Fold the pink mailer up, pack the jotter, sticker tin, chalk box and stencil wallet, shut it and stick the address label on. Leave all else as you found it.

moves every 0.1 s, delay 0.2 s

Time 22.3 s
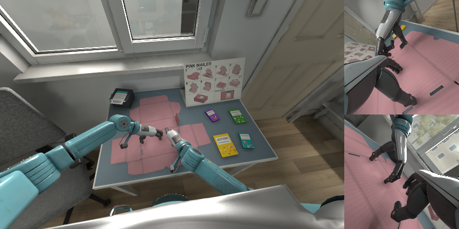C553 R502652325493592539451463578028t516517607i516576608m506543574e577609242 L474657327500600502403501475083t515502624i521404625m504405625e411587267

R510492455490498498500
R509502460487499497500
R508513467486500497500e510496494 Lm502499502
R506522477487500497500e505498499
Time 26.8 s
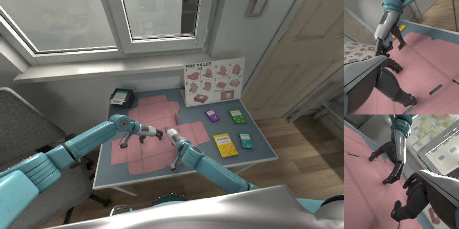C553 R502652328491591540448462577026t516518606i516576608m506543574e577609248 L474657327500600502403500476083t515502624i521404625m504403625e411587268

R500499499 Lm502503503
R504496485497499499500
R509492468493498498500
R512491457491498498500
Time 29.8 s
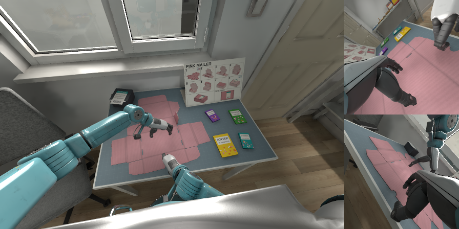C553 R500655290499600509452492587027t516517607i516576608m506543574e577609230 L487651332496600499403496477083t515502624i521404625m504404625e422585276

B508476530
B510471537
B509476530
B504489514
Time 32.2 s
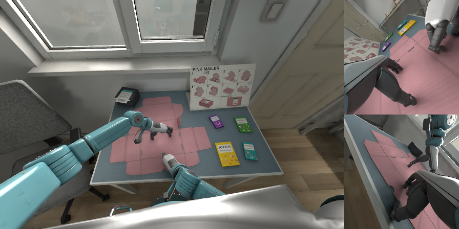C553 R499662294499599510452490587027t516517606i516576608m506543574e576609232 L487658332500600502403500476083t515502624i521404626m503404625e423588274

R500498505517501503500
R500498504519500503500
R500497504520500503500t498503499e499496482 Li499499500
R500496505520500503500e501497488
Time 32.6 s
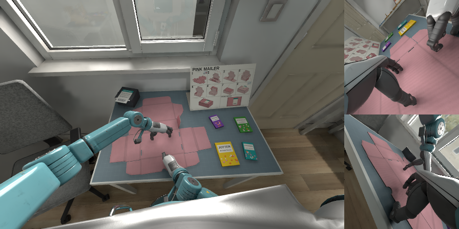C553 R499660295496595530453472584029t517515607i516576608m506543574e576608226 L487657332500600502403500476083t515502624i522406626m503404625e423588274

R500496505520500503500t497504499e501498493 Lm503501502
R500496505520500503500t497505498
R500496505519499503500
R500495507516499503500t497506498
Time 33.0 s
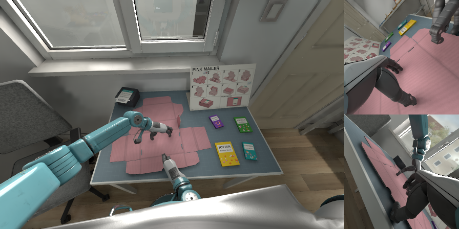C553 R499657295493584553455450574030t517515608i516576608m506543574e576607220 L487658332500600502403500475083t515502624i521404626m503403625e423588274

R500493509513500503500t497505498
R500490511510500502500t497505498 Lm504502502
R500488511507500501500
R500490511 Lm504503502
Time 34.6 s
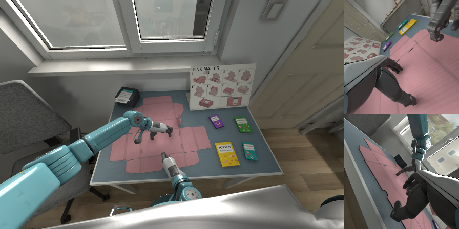C553 R499656294496593536454466582027t516518607i516576608m506543574e576607222 L487657332500600502403501475084t515502624i521404626m504403625e423588273

R499513503485500498500
R499514505489499499500
R499509507494500500500
R499504507 Lm503507502
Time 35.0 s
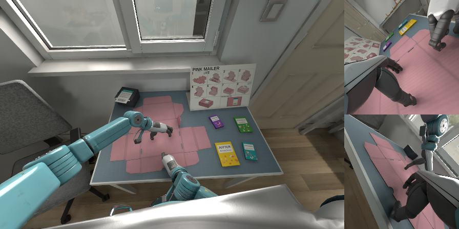C553 R499662294498599514454487588027t516518607i516576608m506543574e574609230 L487658332500600502403501475084t515502624i521404626m504403625e423588273

R500503507
R500503506
R500503506
Lm503508502
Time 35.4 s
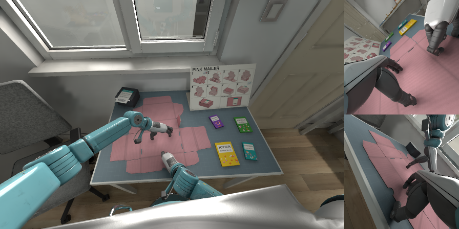C553 R498662296498599512454489588028t517516607i516576608m506543574e573610232 L487658332500600502403500475084t515502624i521404626m504403625e423588274

R501503505501500500500t499502499
hold
Rt498503499 Lm503508502
R500503504502500500500
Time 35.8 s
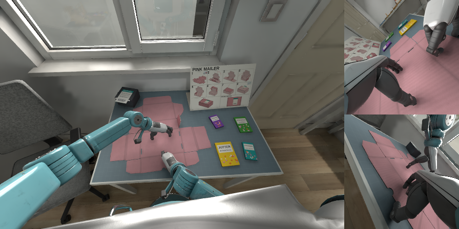C553 R498662296499599511454489588029t517516607i516576608m506543574e573610232 L487658332500600502403501475083t515502624i521404626m504403625e423588274

R502502505506500501500
R503501505511499501500t498504499 Lm503509502
R503500505514499502500t497504499
R502500505515500502500
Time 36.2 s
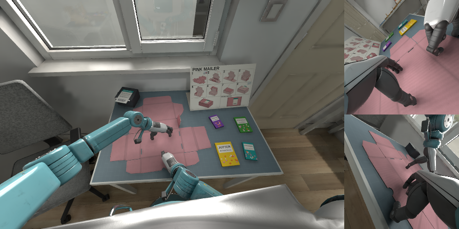C553 R498661296498598518454483587029t518516607i516576608m506543574e574609230 L487658332500600502403501475083t515502624i521404626m504403625e423588274

R502499505516500502500t495504499
R502500505515500502500e503498492
R502501506510500501500t495505499
Rt495505498
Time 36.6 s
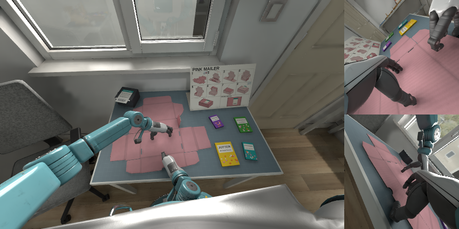C553 R498660296495593536454466582029t518516607i516576608m506543574e575608224 L487658332500600502403501475083t515502624i521404626m504404625e424588274

R502503507503499500500t494506498
Rt494506497
R502503508504500501500
R502501508508500501500t494506497 Lm502507501
R503499508512500501500
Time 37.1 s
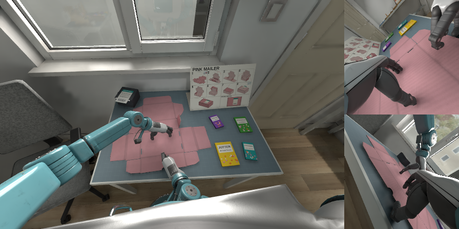C553 R498660296495592538454464581028t517517607i516576608m506543574e575608223 L487657332500600502403501475083t515502624i521404626m505405625e424588274

R502498507515499502500
R502497506516499502500
R502497506517499502500t496503498 Lm502505502
R501496506516500502500
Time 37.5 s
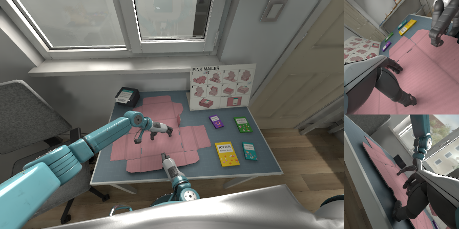C553 R498658296493586551455452575026t515519606i516576608m506543574e574607220 L487658332500600502403500475082t515502624i521404626m504406625e424588274

R501495508514500502500t497502499 Lm502504502
R501493509511499502500t498501500
R501490510
R499488510t499500500 Lm502503502
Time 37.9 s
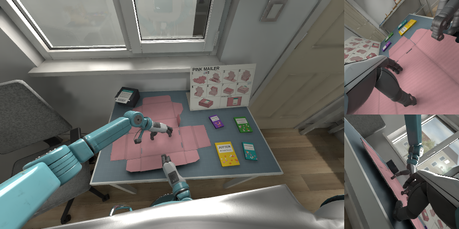C553 R499655296492575566457438565025t514520605i516576608m506543574e576607222 L487658332500600502403500475082t515502624i521404626m504406625e423588274

R499491509
R500496508
Rt498501500 Lm503502502
Rt499500500
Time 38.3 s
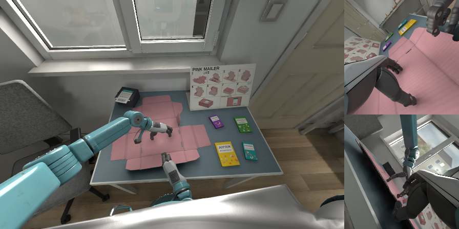C553 R499652298491573568457436563026t515518606i516576608m506543574e576607222 L487658332500600502403500475082t515502624i521404626m504406625e423588274

R500499507
R501495510502499500500 Lm503501503
R501490514502498500500
R500488518
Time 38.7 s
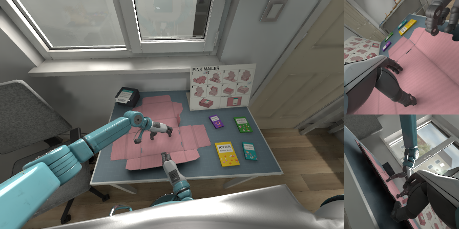C553 R499651298491573568456436563028t516517607i516576608m506543574e577607222 L487658332500600502403500475082t515502624i521404626m504405625e423588274

R499488521 Lm504501502
R497489516t501500500
R498490515
R497492519 Lm503500501
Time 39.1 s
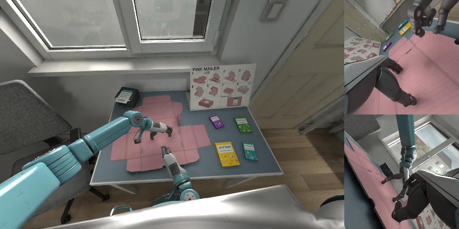C553 R498646305490572569456435562027t515518606i516576608m506543574e576608224 L487657332500600502403501475082t515502624i521404626m504405626e423588273

R497494521t501502500i500498500
R498498519i501497499
R499501517t500501500i500498500
R501505516501500501500t500501500i500498499
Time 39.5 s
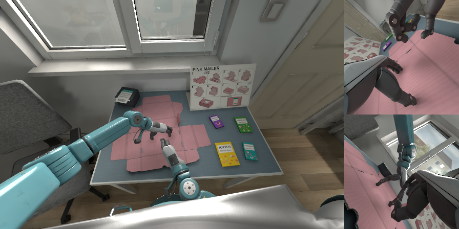C553 R497643313490572569456435561025t516519606i516574608m506543574e574609227 L487658332500600502403500475083t515502624i521404626m504404625e423588273

R502507516502499501500t501507499i501493498m500500497
R504509514503499500500t501504500i501496500m500501500
R505510514504500500500i501496501m500500501
R506511513504500501500t500502501i500498502m500500502 Lm502500502
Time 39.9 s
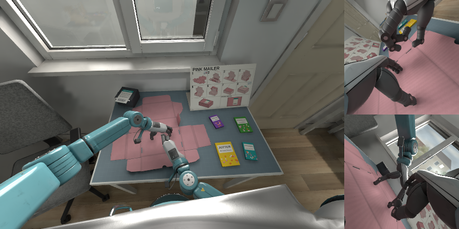C553 R498646319489570571456433559018t517524606i517569606m506544573e574610233 L487658332500600502403500475083t515502624i521404626m504404625e423588273

R507511512503500501500i500496501
R507512509503500501500t500503500i500496500
R506511507503500500500t501503500
R504507505502500500500
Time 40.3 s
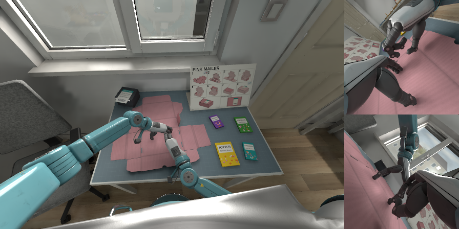C553 R501650324488565575457429555014t517526607i517566608m506544575e575610239 L487658332500600502403500475083t515502624i521404626m504404625e423588273

Rt501503498i501495498m500500498
Rt500501500i500499500m500500499
R500500500t500501499i500498499
R500500498499500500500t499497501i499506501m500500501
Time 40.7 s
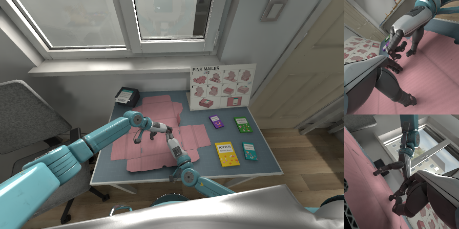C553 R502652325488564576457428554009t518529606i518562607m506544573e575610241 L487658332500600502403500475083t515502624i521404626m504404625e423588273

R497497487493500499500t499491500i499511500 Lm503499503
R493494476487500498500t498490502i498513501
R492493469484500497500t499491501i499509500e499498471
R494496470484500497500t499495500e504498482 Lm503499502
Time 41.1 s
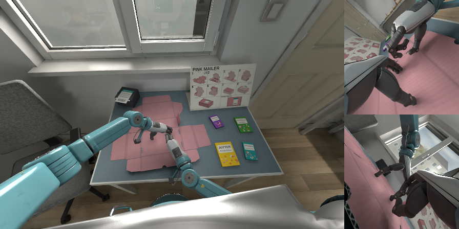C553 R500651320489571569456434561021t517522606i517572608m506544574e575610234 L487657332500600502403501475083t515502624i521404626m504404625e423588273

R498502472483500497500e505498488
R500506474483500497500t500499499e505498491
R502508474483500497500e506498495
R503511475483500497500
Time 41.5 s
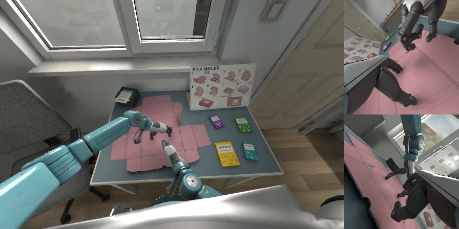C553 R499651307492586550454452575027t516517606i516576608m506544574e576608228 L487657332500600502403501475083t515502624i521404626m504404626e423588273

R503513480485500498500
R502515485487500498500 Lm503499501
R501516494490500498500
R500516501493500499500
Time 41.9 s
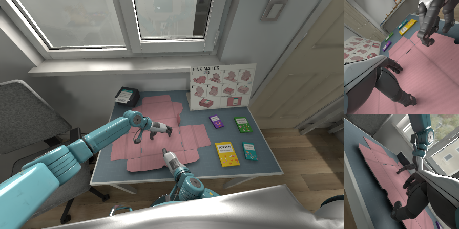C553 R500656297496595530452471583027t516517606i516576608m506544574e578608227 L487657332500600502403501475083t515502624i521404626m504404626e423588273

R500510506497500500500 Lm503499502
R499503508502500501500
R499499506508500501500
R500498503513500502500
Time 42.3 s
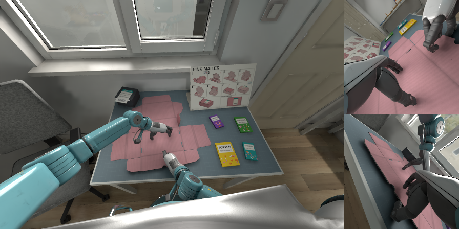C553 R500661298496597526452475584028t516517606i516576608m506544574e577609229 L487657332500600502403500475083t515502624i521404626m504404625e423588273

R501497503516500503500
R501498503517500503500t500501500e497497485
R500500504516500502500e499499494
R500501505515500502500e500500501
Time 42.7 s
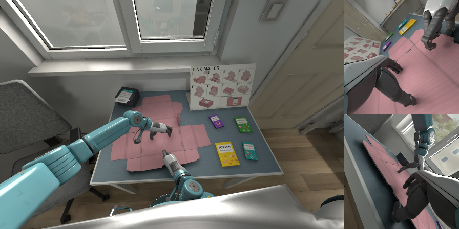C553 R500658299493589545453457577029t516516607i516576608m506544574e576607223 L487657332500600502403500475083t515502624i521404626m504403625e423588274

R500502508512500502500t500502499e500501505
R500503510509499502500e500502508
R500504510
R500503509504500501500
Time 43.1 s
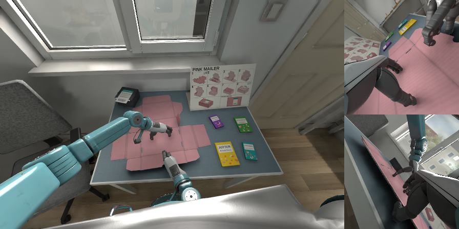C553 R499657301492582557454446570028t515517607i516576608m506544574e576607223 L487658332500600502403500475083t515502624i521404626m504404625e423588274

R501497509507501502500
R501491508509500502500
R500491506508499502500t501501500
hold
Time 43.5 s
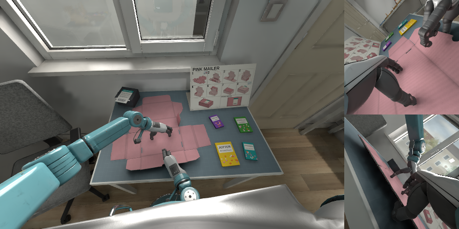C553 R499655302491578562454441567028t517517607i516576608m506544574e576608224 L487657332500600502403500475083t515502624i521404626m504404625e423588273

hold
Rt499502499
R500497503
R499490508501500500500t498502499
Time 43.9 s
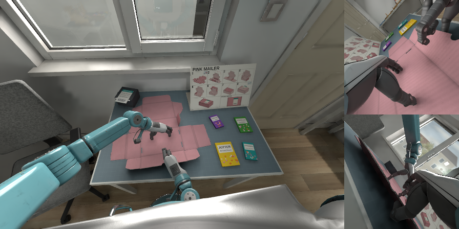C553 R499654303490575565455438564028t517517607i516576608m506544574e577608225 L487657332500600502403500475083t515502624i521404626m504404625e423588273

R498482514503500501500t498502499
R497480520503501501500
R497482523503501500500t498501500i500498500
R497487524503500500500t499503499i500497499 Lm502500502
